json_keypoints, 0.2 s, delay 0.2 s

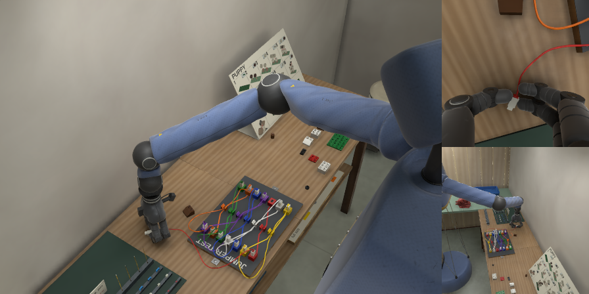R 827 27 1, 3 4 -100, -96 29 -1, 8, tips 0 -16 157, 15 14 158, -15 14 159. Base. Camera -80 654 1445, 49 -52 -69, -73 -68 -1
{"arm": {"points": [823.5, 22.8, 120.4, 840.1, 23.2, 0.8, 813.3, 31.3, 0.3], "thumb": [0.0, -16.4, 157.3], "index": [15.2, 14.0, 157.7], "middle": [-15.2, 14.0, 159.0]}, "base": [0.0, 0.0, 0.000]}

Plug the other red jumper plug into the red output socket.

{"arm": {"points": [823.8, 21.6, 132.9, 836.8, 23.2, 13.2, 817.7, 28.9, 12.8], "thumb": [0.0, -10.7, 155.5], "index": [15.2, 11.4, 158.0], "middle": [-15.2, 8.6, 157.2]}}
